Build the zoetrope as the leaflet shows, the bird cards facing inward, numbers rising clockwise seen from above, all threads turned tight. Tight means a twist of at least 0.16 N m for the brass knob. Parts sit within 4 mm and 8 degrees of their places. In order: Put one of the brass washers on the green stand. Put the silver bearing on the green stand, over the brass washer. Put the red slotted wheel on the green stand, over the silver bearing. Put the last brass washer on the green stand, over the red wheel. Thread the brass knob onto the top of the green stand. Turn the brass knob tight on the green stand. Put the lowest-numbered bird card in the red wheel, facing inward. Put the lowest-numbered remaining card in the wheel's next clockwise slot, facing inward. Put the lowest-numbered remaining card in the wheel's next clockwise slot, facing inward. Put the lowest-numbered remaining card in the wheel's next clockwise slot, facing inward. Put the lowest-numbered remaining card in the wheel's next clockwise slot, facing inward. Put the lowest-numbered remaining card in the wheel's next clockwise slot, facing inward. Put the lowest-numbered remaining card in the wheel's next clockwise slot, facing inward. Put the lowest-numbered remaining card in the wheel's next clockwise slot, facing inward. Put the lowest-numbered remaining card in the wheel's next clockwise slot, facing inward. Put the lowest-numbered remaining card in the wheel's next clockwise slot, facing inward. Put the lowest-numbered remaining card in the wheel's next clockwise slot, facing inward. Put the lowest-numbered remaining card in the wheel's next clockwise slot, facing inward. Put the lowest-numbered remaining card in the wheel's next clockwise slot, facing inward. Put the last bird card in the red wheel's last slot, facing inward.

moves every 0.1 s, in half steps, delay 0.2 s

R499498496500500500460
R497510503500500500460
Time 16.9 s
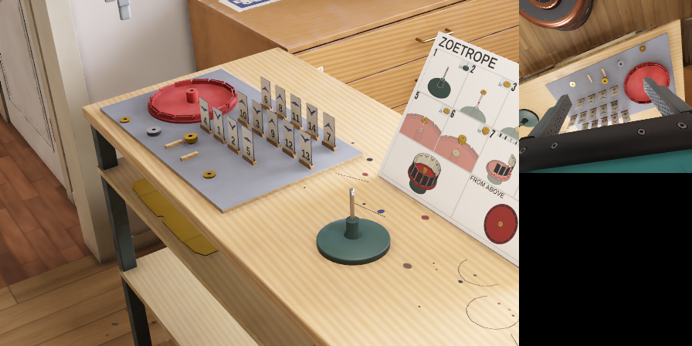C531 R419644658500600500462500592110

R491528514500500500460
R486554530500500500462
R481576543
R479596554
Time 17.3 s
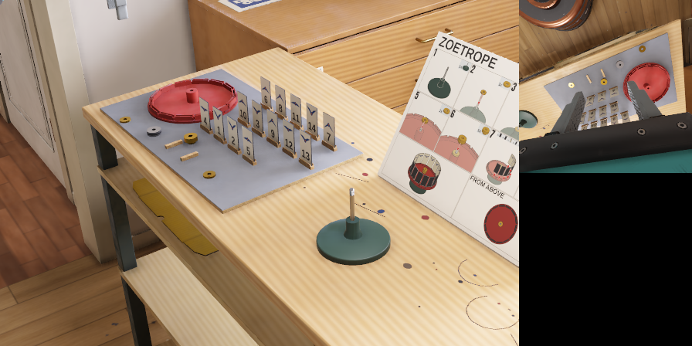C531 R418648660500600500462500592054

R475608561
R474616565
R474618567502500500500
R474620567
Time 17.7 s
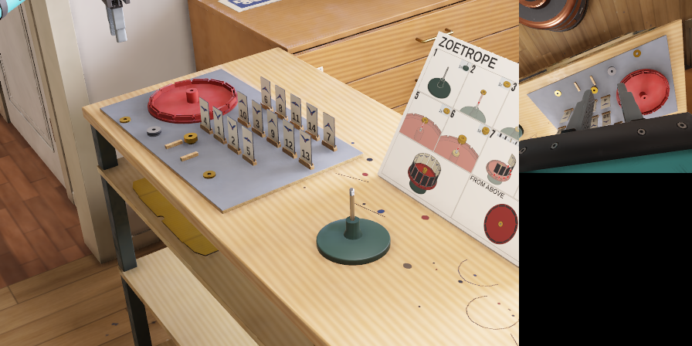C531 R415663668500600499462500592037

R474620567
R474620565
R474620565
R476614557
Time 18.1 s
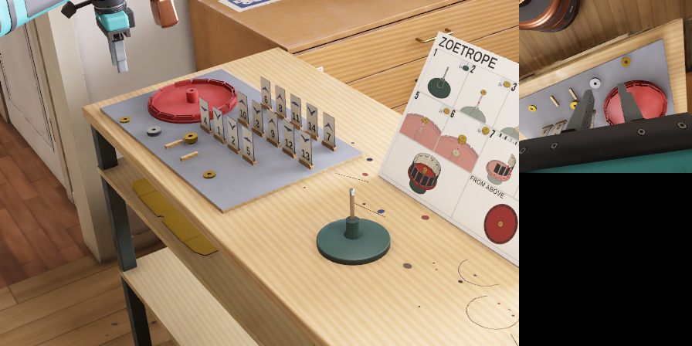C531 R410688683500600500462500592037

R480604546
R488586529
R493566514
R497540505
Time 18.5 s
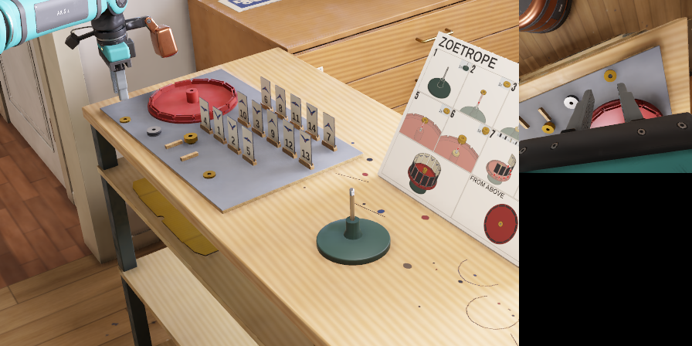C531 R406709693500600500462500592037

R498518500
hold
hold
hold
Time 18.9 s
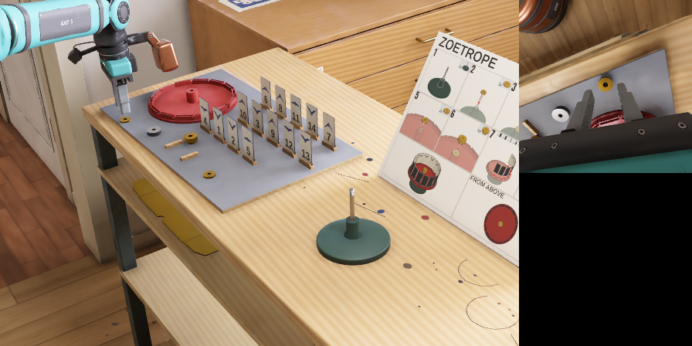C531 R405716694500600500462500592037

hold
hold
R497494495
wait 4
R500514498
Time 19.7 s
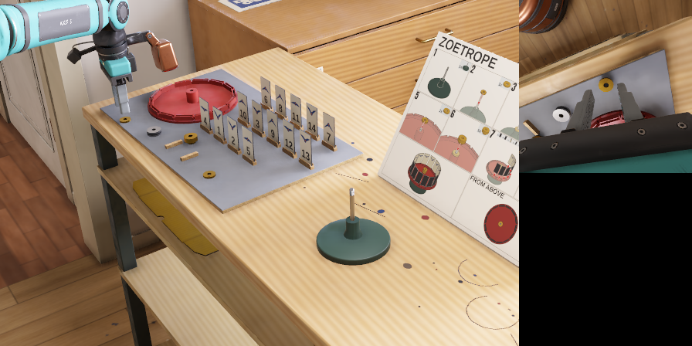C531 R405716694500600500462500592037

R502530500
R502538500
R502532498
R499518496
hold
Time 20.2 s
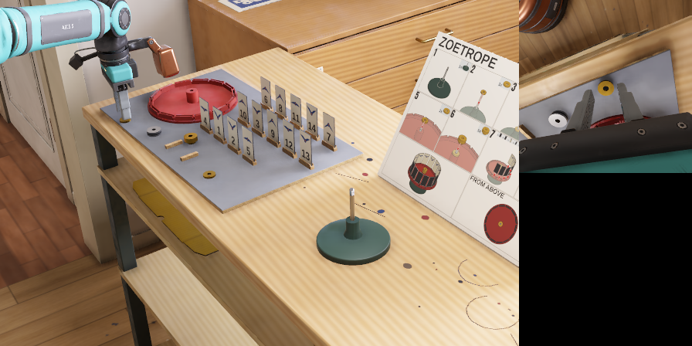C531 R405720694500600500462500592037

R498500498
hold
hold
R500498498500500498464
hold
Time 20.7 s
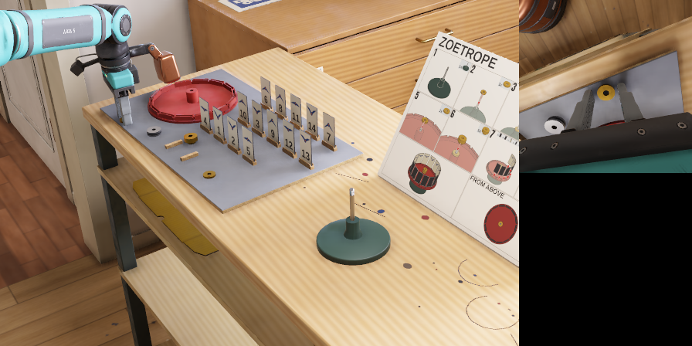C531 R405723694500600500462500592037

hold
hold
R500494498
R500472498
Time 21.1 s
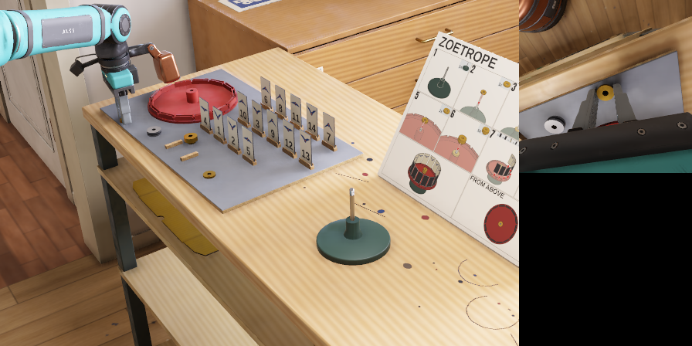C531 R405723694500600500462500592025

R503446493
R520424473
R543418447
R569436417
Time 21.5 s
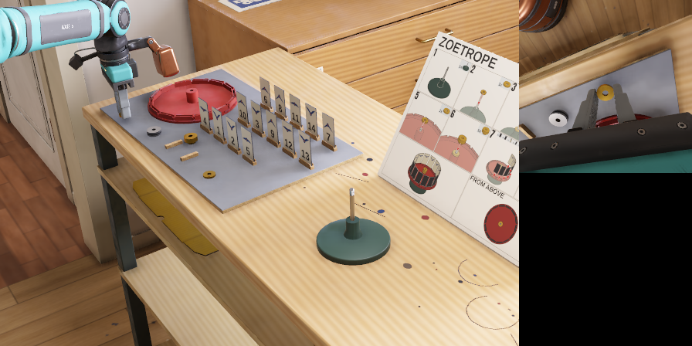C531 R406718694501600500462500592025

R589458394
R599474383500500500500
R602480379
R602482379
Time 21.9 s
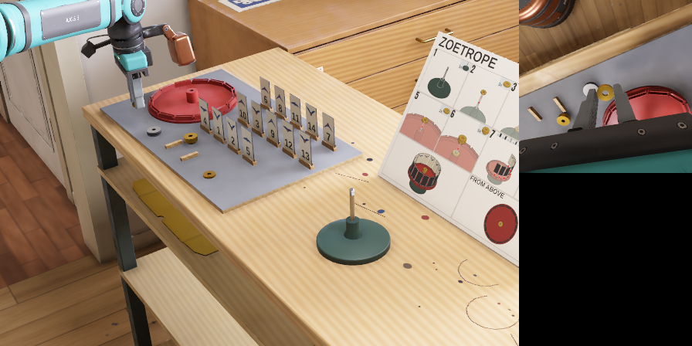C531 R419707679500600500462500592025

R602482379
R602482379
R602482379
R602482379
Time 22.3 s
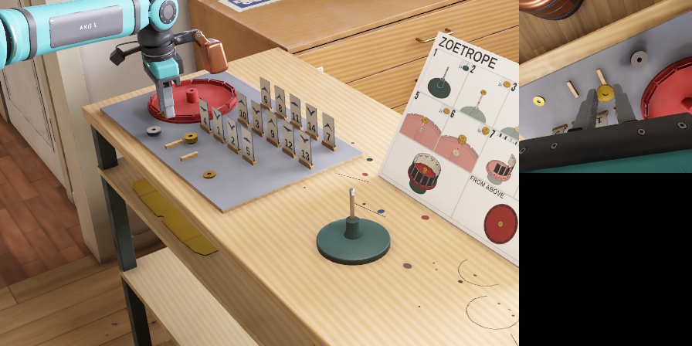C531 R437704658500600501462499592025

R604482378
R603482376
R603482376
R602482379
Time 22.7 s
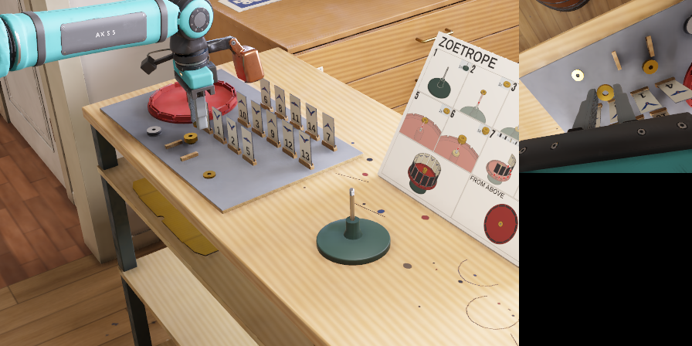C531 R456701637500600501462499592025

R602482379
R602484379
R604484378
R604484378
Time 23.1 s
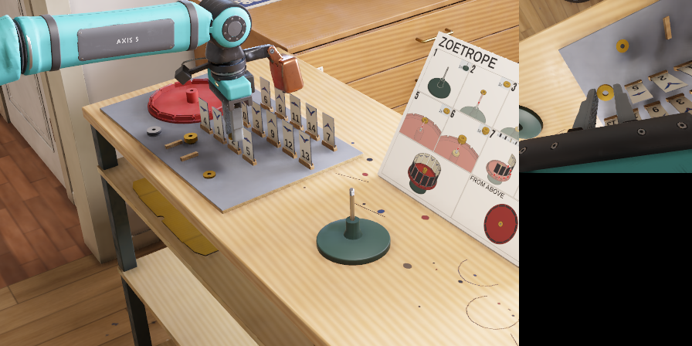C531 R475698616500600501462499592025

R604484380
R602484380
R602482380
R602482379
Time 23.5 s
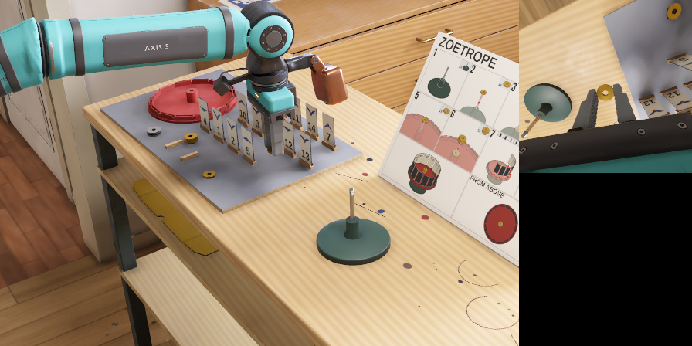C531 R494696594500600501462499592025

R602484380
R596488388
R585494403
R561506427
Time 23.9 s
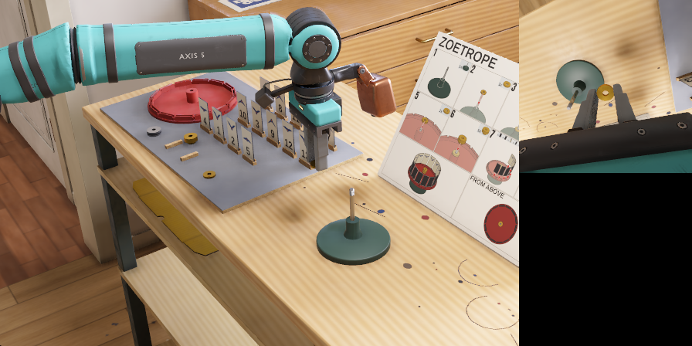C531 R512693573500600501462499592025

R540514452
R519512477
hold
R500500500
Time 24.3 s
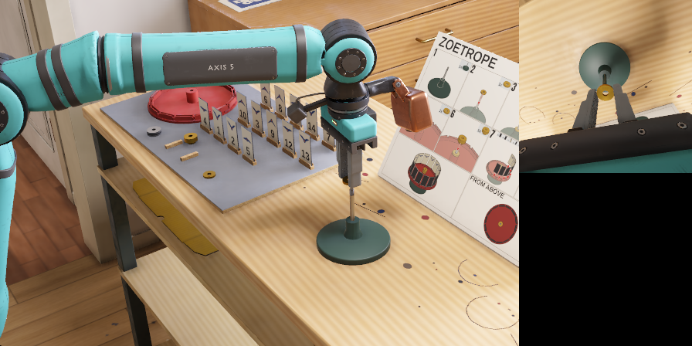C531 R523694561500600501462499592025

R498498500
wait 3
R497498503
R497498505
hold
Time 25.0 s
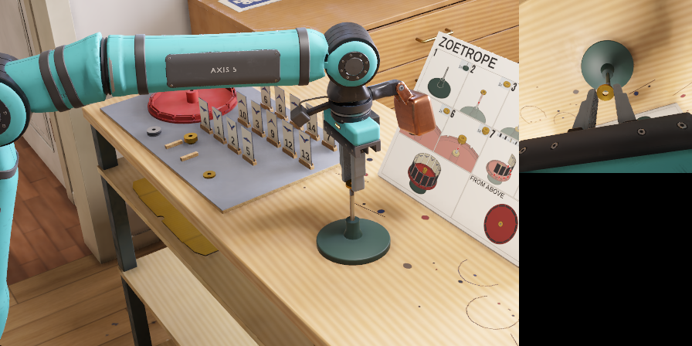C531 R524695560500600500462500592025

R497496503
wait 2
R497498503
R495502503
R493506506
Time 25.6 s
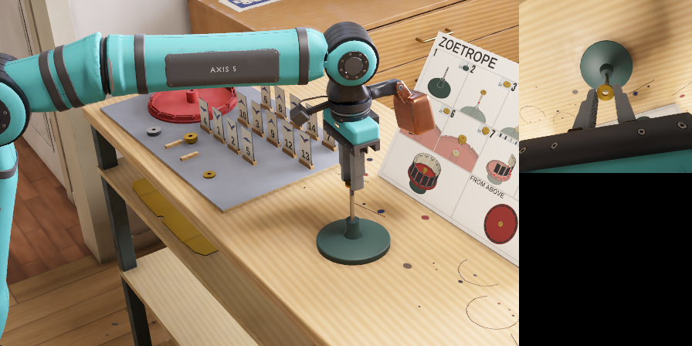C531 R524695560500600500462500592025

R493510504
R497510503
R498510500
R498510500
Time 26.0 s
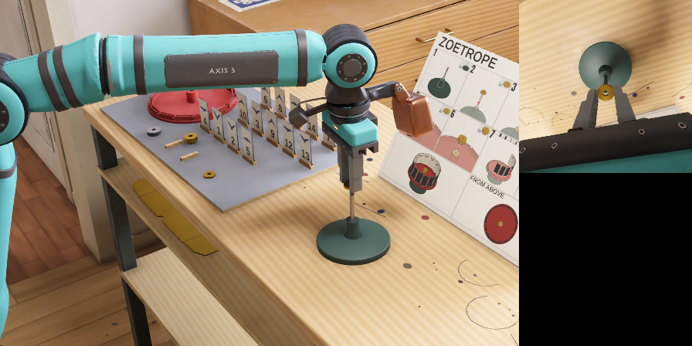C531 R523696561500600500462500592025

R496512501
R496512501
R498512500
R498510500
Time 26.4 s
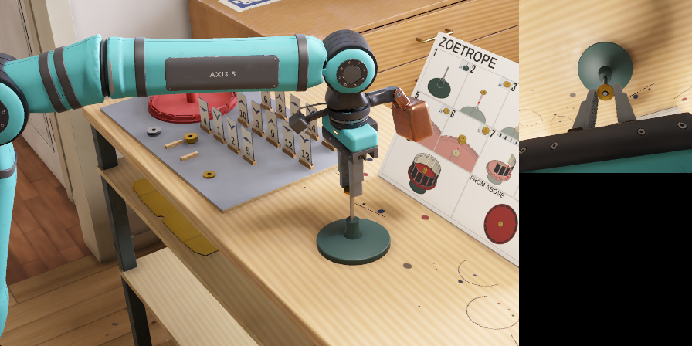C531 R523698561500600500462500592025

R498510500
R497512503
R497514503
R496512501
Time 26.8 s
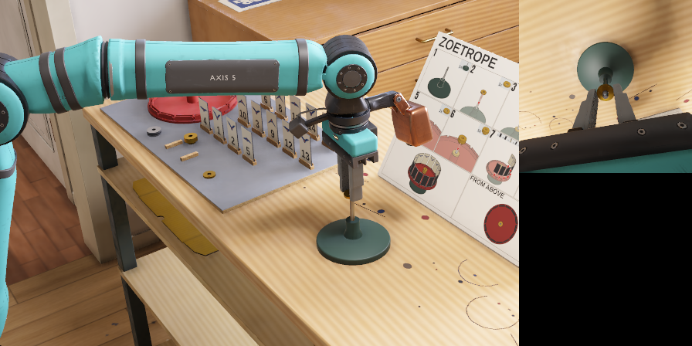C531 R523700561500600500462500592025

R496512501
R496512501
R496510501
R496510501
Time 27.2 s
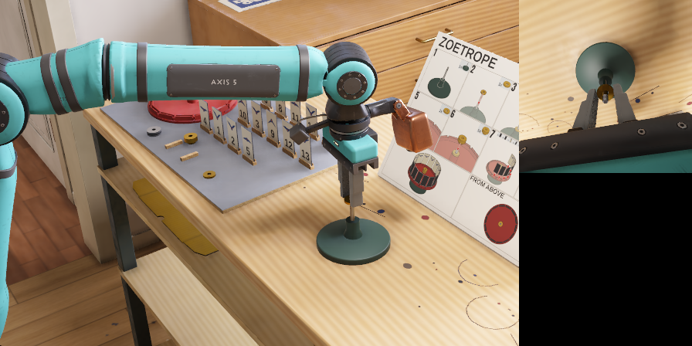C531 R523703561500600500462500592025

R496512501
R496512501
R496512501
R496512501
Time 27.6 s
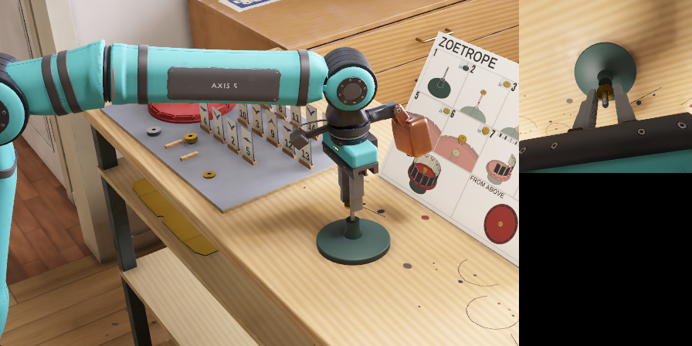C531 R523706561501600500462500592025

R496512501
R496510501
R496510501
R496512501
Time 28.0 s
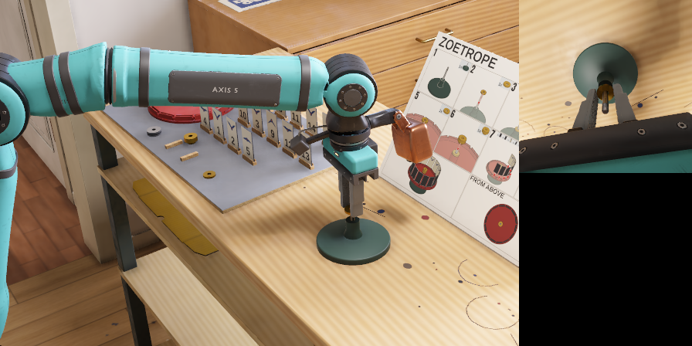C531 R523708561501600500462500592025

R496512501
R496512501
R496510501
R496508501
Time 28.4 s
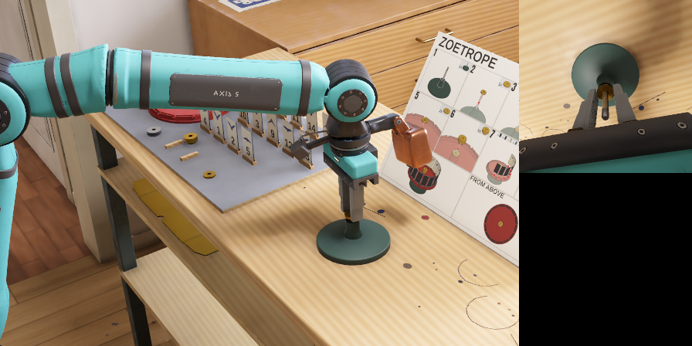C531 R523711561501600500462500592025

hold
hold
hold
hold
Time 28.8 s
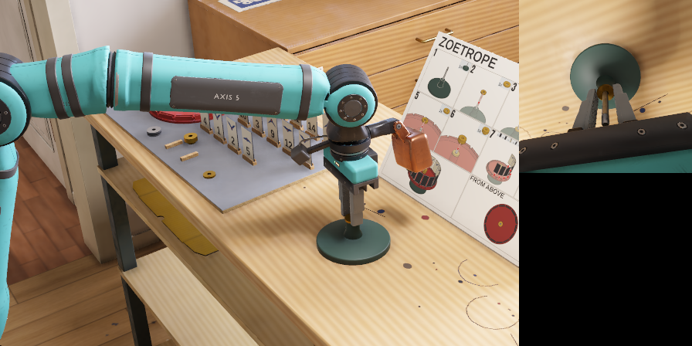C531 R523713561500600500462500592025

hold
hold
hold
R498496500500500500519
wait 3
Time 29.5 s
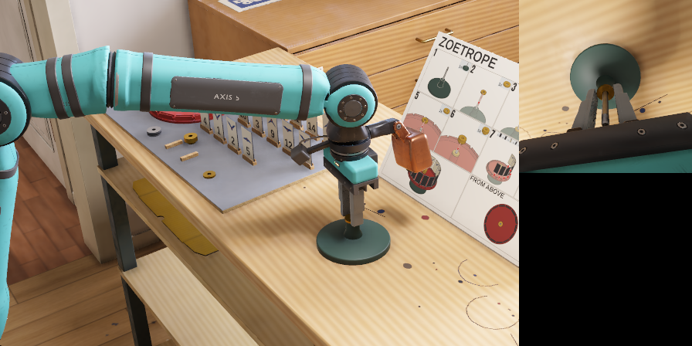C531 R523713561500600500462500592037

R496490501
R496468501
R497438503
R493404506
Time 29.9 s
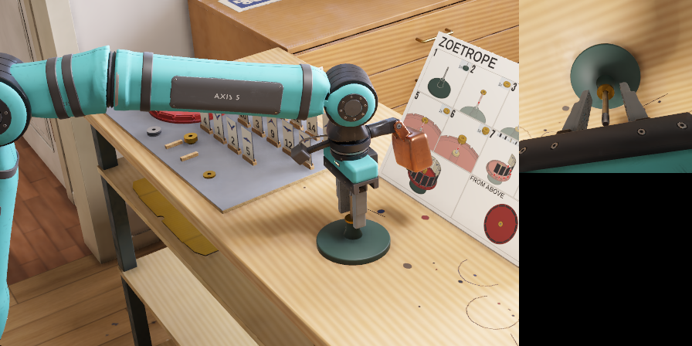C531 R523712561500600500462500592044

R482390520500498500500
R453406554
R426438589500496500500
R404468612498494500500
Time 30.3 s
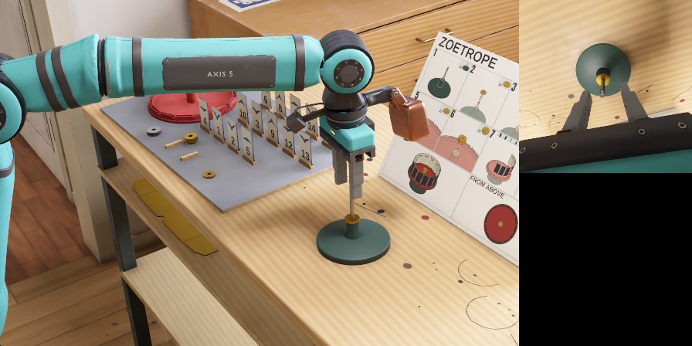C531 R521696563500600500461500592044

R398486620500492500500
R396496620500492500500
R396500620500492500500
R396502620500492502500
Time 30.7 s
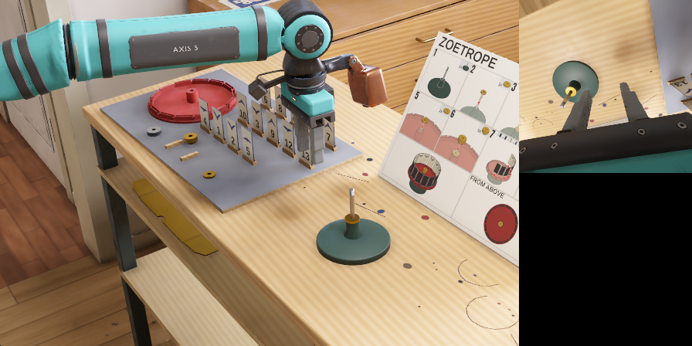C531 R505690582501600500458501591044

R396504622502492502500
R396506620502492502500
R396510620502492500500
R398512620502490500500
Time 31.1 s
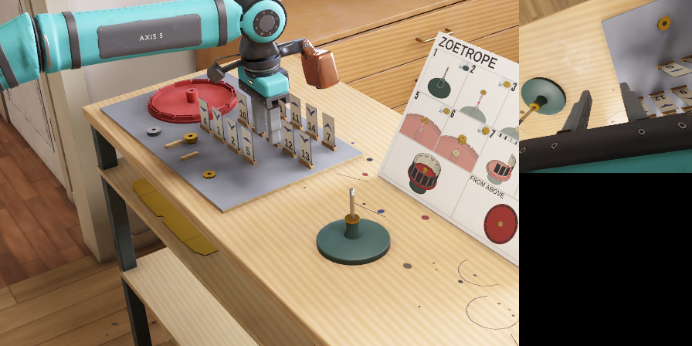C531 R489691601500600499454501589044

R398516620502490502500
R398520620502490502500
R398524620500492502500
R398528620502492500500
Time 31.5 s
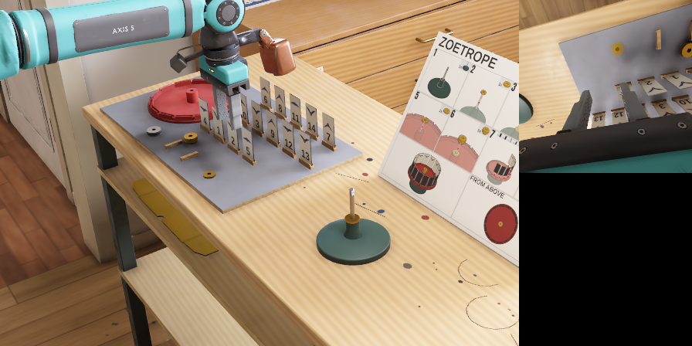C531 R470693622501600500449501586044

R399530617502492502500
R399532617502492502500
R399534617502492502500
R399536617502492500500
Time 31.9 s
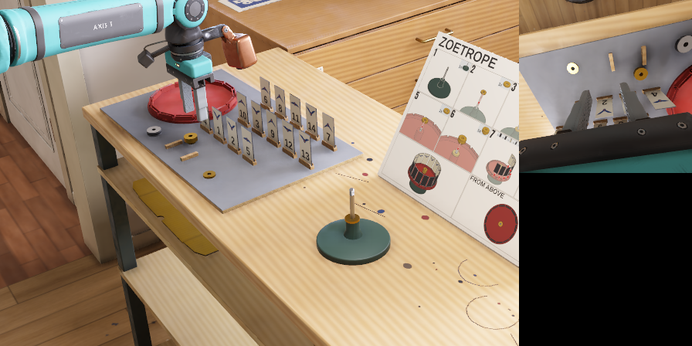C531 R450699646501600500444501583044

R402538612502494502500
R412544602500494502500
R428550582
R453552554
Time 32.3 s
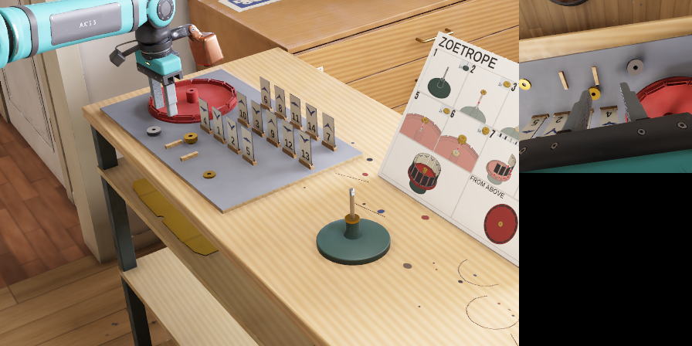C531 R432705666501600500440501580044

R475546526
R492528508
hold
R500500500502500500500
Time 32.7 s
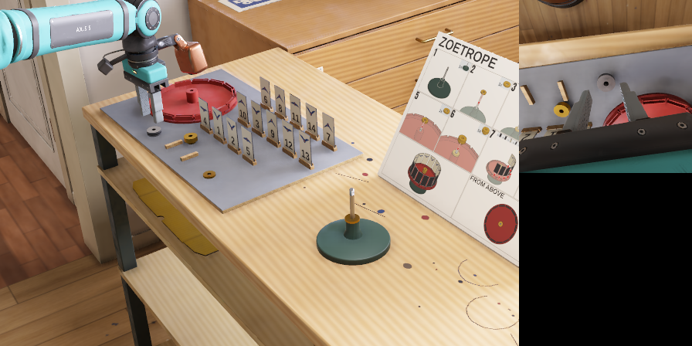C531 R424714675500600499439501579044

hold
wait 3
R499498494
hold
hold
